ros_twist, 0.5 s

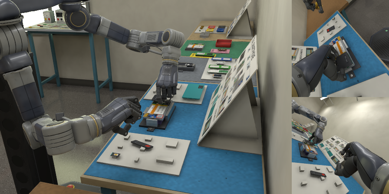R 477 -211 121, 43 64 -64, 36 53 77, 18, tips 17 24 107, 17 70 108, 6 44 74, -10 40 66, -22 39 59. L 478 101 46, -4 13 -99, -2 99 13, 29, tips 16 -16 108, 16 -77 108, 6 -45 64, -9 -41 59, -20 -40 54. Base. Camera 748 -922 528, -29 87 -40, 95 30 -4

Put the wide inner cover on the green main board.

right_twist: {linear: {x: 0.000, y: 0.001, z: 0.000}, angular: {x: 0.00, y: 0.00, z: 0.00}}
right_gripper: {position: 0.018}
right_thumb: {thumb_x: 0.000, thumb_y: 0.000, thumb_z: 0.000}
right_index: {index_x: 0.000, index_y: 0.000, index_z: 0.000}
right_middle: {middle_x: 0.000, middle_y: 0.000, middle_z: 0.000}
right_ring: {ring_x: 0.000, ring_y: 0.000, ring_z: 0.000}
right_little: {little_x: 0.000, little_y: 0.000, little_z: 0.000}
left_twist: {linear: {x: 0.000, y: 0.001, z: -0.008}, angular: {x: 0.00, y: 0.00, z: 0.00}}
left_gripper: {position: 0.014}
left_thumb: {thumb_x: 0.000, thumb_y: 0.000, thumb_z: 0.000}
left_index: {index_x: 0.000, index_y: 0.000, index_z: 0.000}
left_middle: {middle_x: 0.000, middle_y: 0.000, middle_z: 0.000}
left_ring: {ring_x: 0.000, ring_y: 0.000, ring_z: 0.000}
left_little: {little_x: 0.000, little_y: 0.000, little_z: 0.000}
cmd_vel: {linear: {x: 0.000, y: 0.000}, angular: {z: 0.000}}
